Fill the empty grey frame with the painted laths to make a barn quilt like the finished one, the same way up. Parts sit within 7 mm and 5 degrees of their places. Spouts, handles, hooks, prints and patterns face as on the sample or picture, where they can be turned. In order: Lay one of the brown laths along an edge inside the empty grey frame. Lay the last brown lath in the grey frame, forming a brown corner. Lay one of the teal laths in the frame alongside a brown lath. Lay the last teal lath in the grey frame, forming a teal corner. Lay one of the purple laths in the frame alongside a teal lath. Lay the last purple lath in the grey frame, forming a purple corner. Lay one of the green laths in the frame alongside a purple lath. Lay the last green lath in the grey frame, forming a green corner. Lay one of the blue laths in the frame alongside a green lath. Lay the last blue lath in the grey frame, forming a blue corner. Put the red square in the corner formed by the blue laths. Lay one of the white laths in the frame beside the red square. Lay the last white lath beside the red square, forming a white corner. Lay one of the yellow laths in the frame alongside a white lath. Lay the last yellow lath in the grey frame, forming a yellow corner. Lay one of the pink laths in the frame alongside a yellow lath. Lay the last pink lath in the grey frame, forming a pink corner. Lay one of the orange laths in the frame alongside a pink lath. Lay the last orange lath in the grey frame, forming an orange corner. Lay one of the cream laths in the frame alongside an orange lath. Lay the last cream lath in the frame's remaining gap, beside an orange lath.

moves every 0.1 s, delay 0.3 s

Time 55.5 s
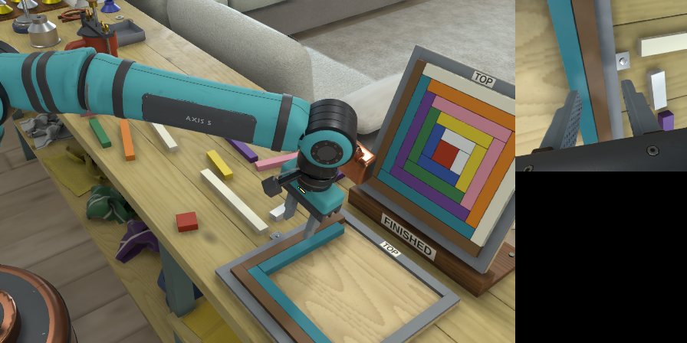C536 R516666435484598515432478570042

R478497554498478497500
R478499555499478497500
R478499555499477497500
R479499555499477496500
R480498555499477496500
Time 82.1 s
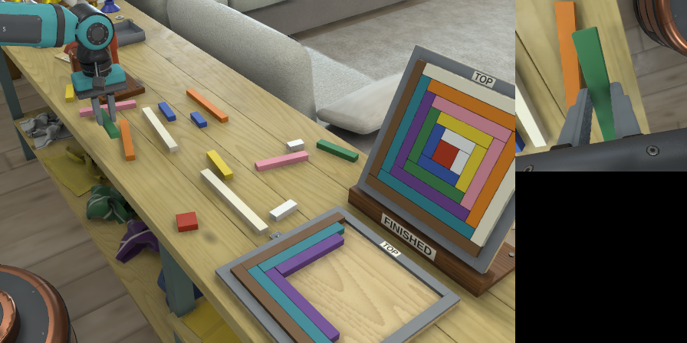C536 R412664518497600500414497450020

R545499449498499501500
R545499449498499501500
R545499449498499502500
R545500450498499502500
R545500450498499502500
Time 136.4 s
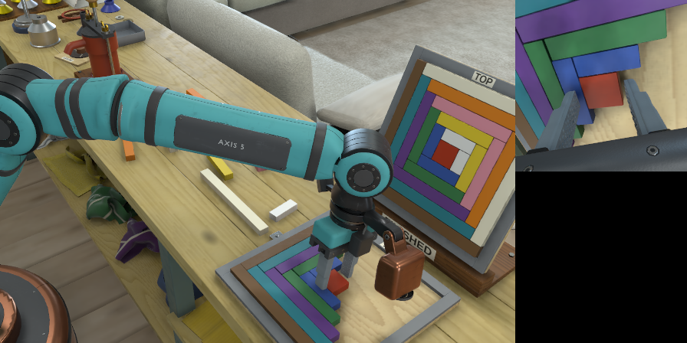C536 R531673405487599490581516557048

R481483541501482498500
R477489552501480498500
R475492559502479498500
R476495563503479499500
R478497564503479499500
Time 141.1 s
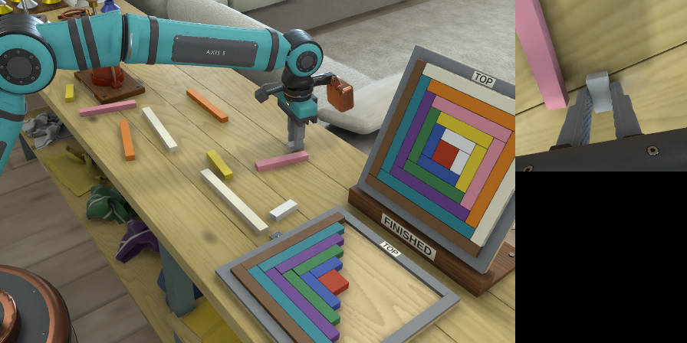C536 R521678516500600500459500591021

R499492500
R499479500
R498467496
R496459489
R493460477502499500500
R490465464503498501500
R488473452503497501500
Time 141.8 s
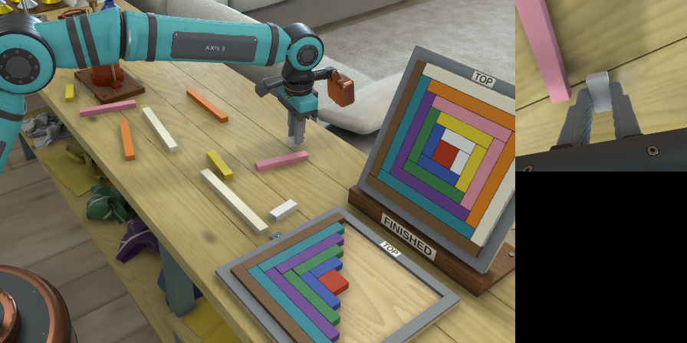C536 R521671515500600500459500591020

R488480442502497501500
R489486438502497502500
R490491435503497502500
R493495435503497502500
R495497434503497501500
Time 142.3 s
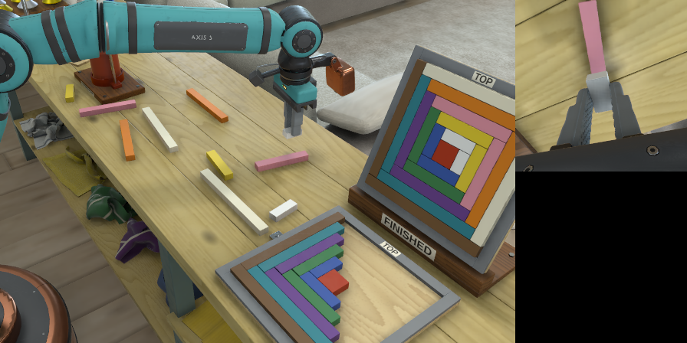C536 R517658497499600504456496590020

R498498435502497501500
R501498434502497501500
R505498435502498502500
R508498435502498502500
R511499436502497502500
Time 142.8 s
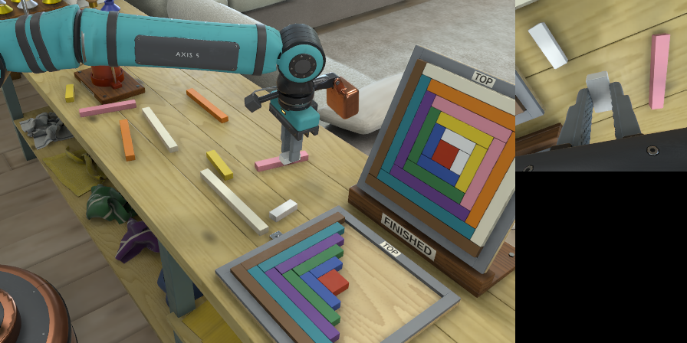C536 R515657471496600508453491588020

R513499436502497502500
R516499436502497501500
R518501437502497502500
R520503438503497502500
R522505439503497502500
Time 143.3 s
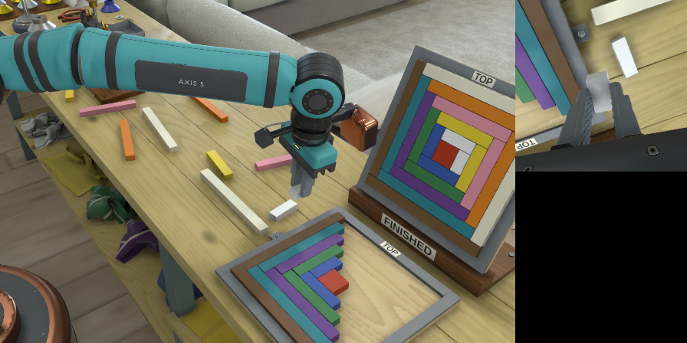C536 R519657443493599512449486585020

R523509441503497501500
R523511445502497501500
R520515452502497502500
R517518460502498502500
R513519471502498502500
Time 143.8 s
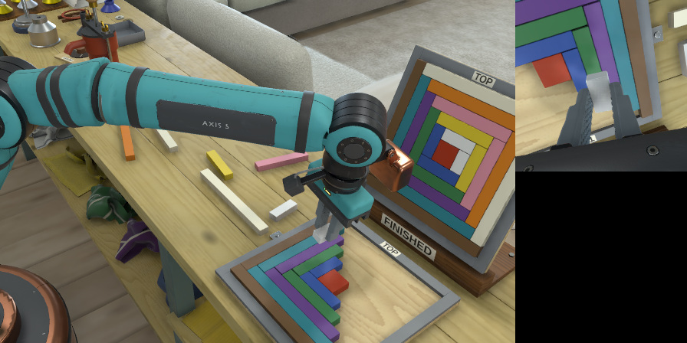C536 R529659416490598516446481582020

R508517481
R504513490
R500506496500499500500
hold
hold
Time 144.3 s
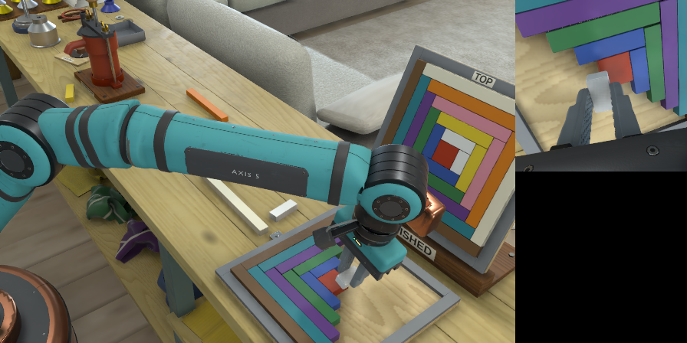C536 R537668399486597519444477579020

hold
R499505501501500500500
R499512501501500501500
R498515501
R497513501
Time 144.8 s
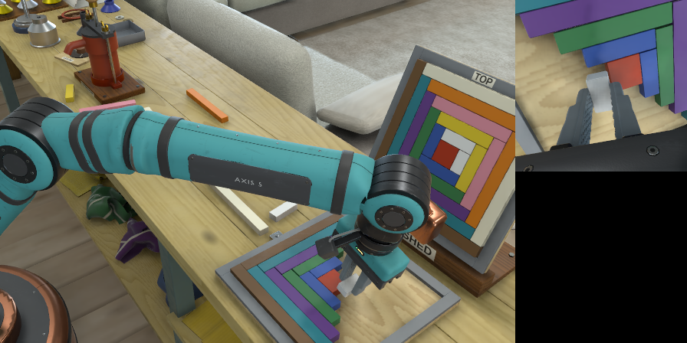C536 R537669398486597519443476579020

R496508501
R496504501
hold
hold
hold
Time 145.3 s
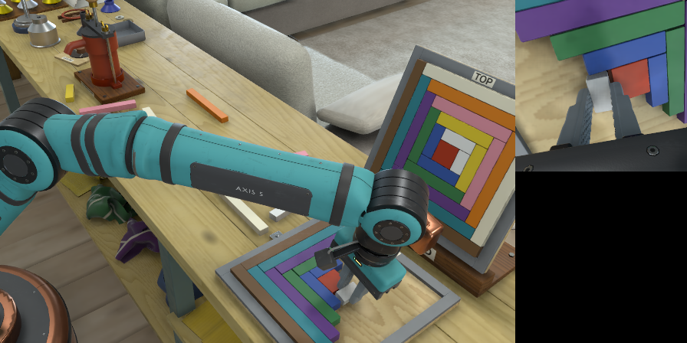C536 R536675398485597520444475579020

R498499500500500500522
hold
hold
R499498501
R497498503
R494498508
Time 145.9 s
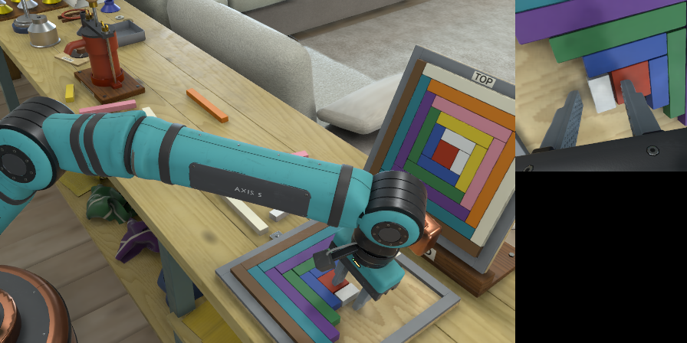C536 R536675398485597520444475579042

R492498510
hold
hold
hold
hold
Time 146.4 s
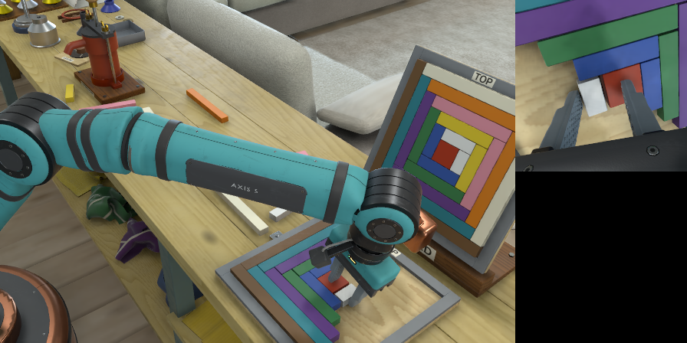C536 R534675401485597520444475579042

R500496498
R501493497
R501488497
R500482500
R496478507
R493477515498499498500
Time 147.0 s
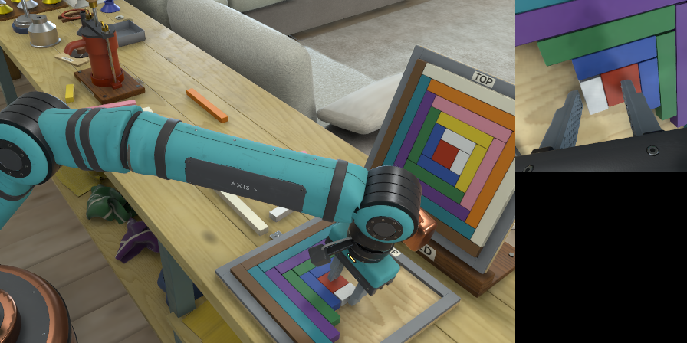C536 R535674400485597520444475579042

R488480527497498497500
R483484538496497496500
R479489547495497497500
R477493554495497496500
R475496557495498496500
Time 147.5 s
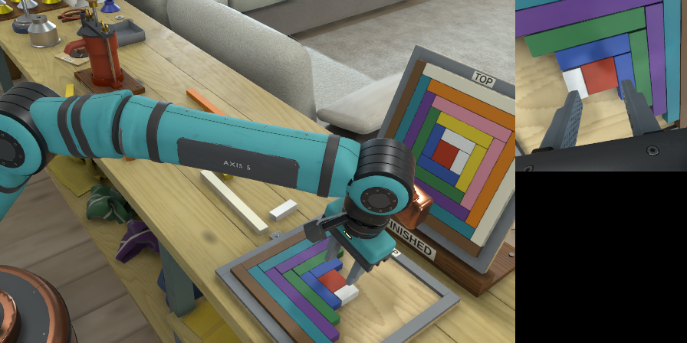C536 R533667406487598517442478578042

R475499558496498496500
R474502557496497496500
R475504557496497496500
R476506554495497496500
R478508551495498496500
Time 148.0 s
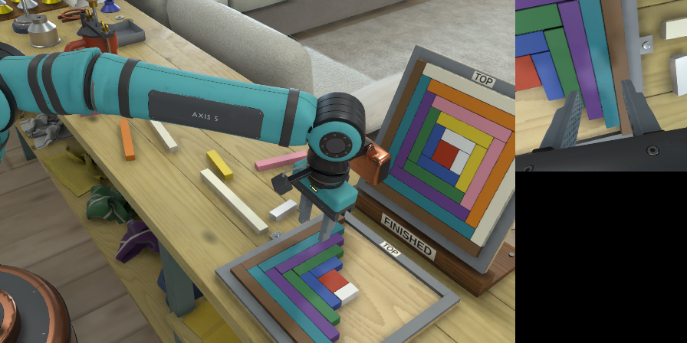C536 R522665432492599509438488577042

R481511543496498496500
R485513535497498496500
R489513523497498497500
R493510515498498498500
R496506507
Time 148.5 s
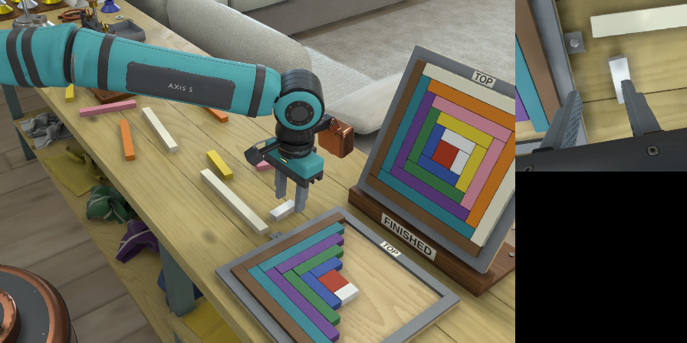C536 R513670452498600502434497575042

hold
R499500501500500499500
hold
hold
R499505500
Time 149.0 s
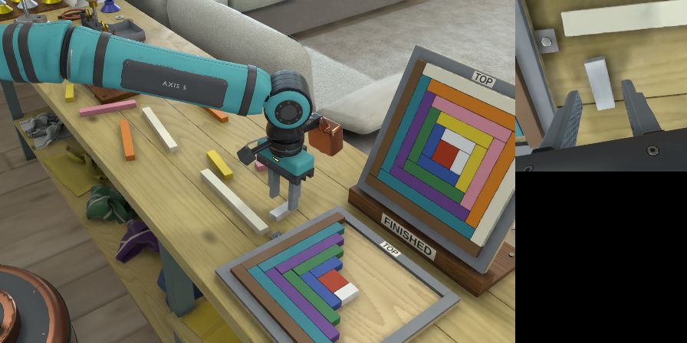C536 R511673456500600500433500574042

R499511500
R499513500
R499510500
R499505500
hold
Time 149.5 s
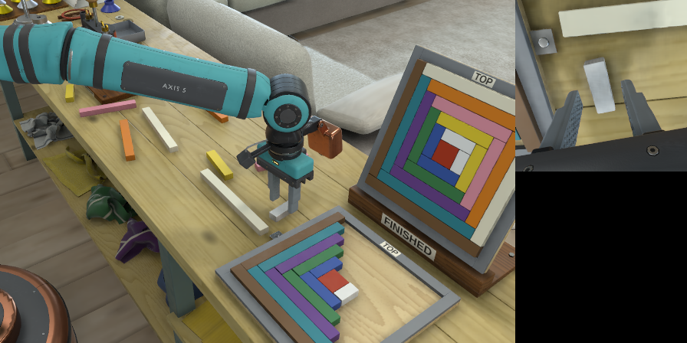C536 R512676456500600500433500574042

hold
hold
R499498500500500499460
R499498500500500499460
R499498500500500500460
R499499501500500500479
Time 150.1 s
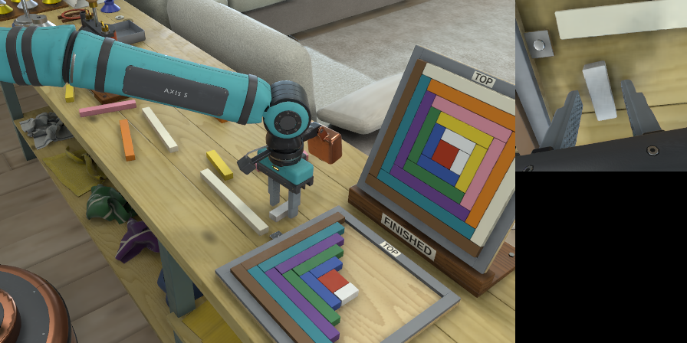C536 R512678456500600500433500574042

R499497501
R499489501
R499479500500501500500
R501471497499505500500
R503469493499509499500
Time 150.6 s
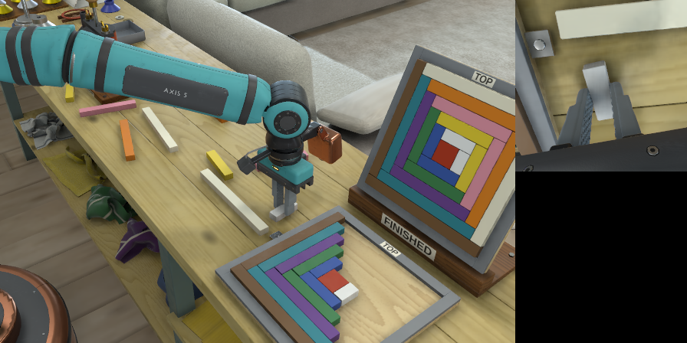C536 R512678456501600500433500574020

R507473488498515499500
R510478483497519498500
R513486478497522498500
R514491475496523498500
R515494474496523499500
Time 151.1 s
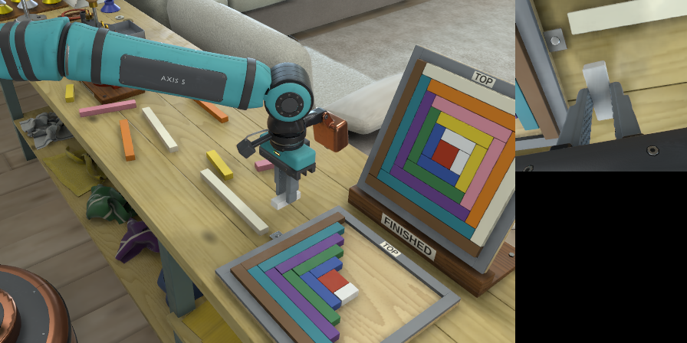C536 R513667453501600499443502582020

R515496474496523499500
R515498474496523499500
R514499474496523499500
R514498474496523499500
R514498474496523499500
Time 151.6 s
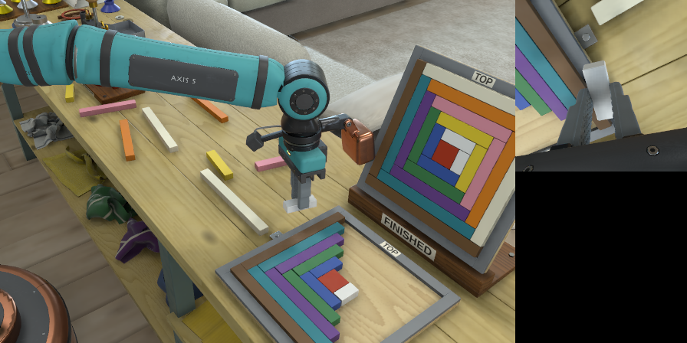C536 R520664443502600493474507596020

R515498474496524500500
R515498474496523500500
R515499474496523501500
R514498474496523501500
R514499474496523501500
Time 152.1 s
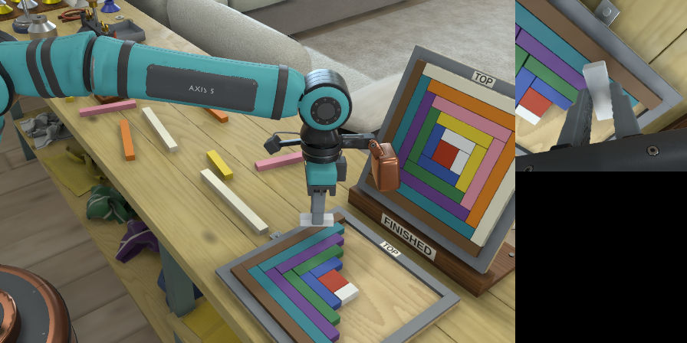C536 R527664431499599487510513599020

R514499475497523501500
R514501475497523501500
R513502474497523502500
R512504475497523502500
R511505478497523502500
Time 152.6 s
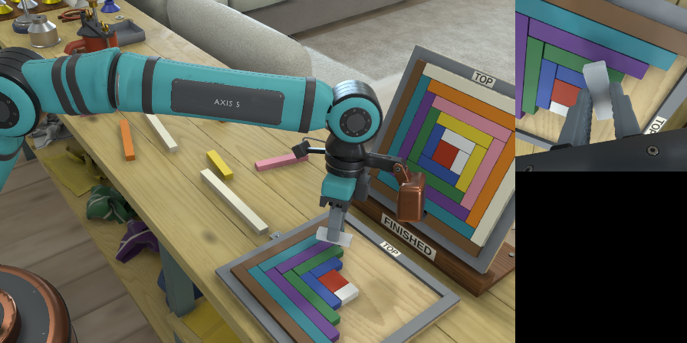C536 R533664421493598484540517590020

R510506482497523502500
R507507485497521502500
R505507490498517502500
R502506494499512502500
R500503498499507501500
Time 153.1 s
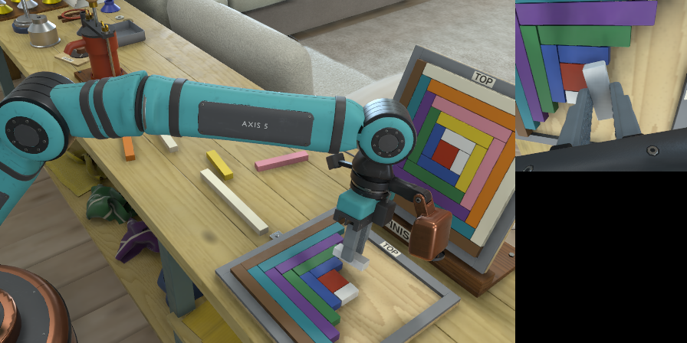C536 R539666411484598484568522570020

hold
hold
hold
hold
R499505500
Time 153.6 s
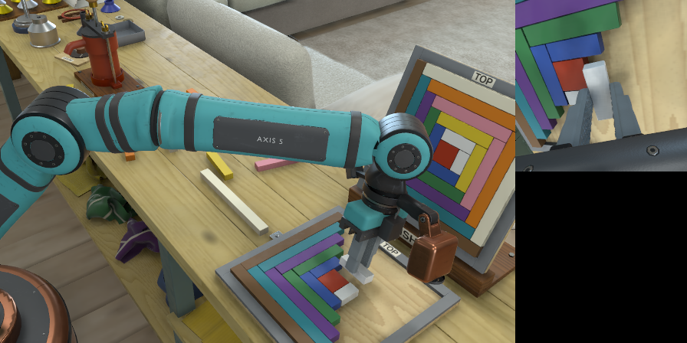C536 R541669408479597485579525556020

R499511500
R498514500
R496513501
R495508501
R495504501
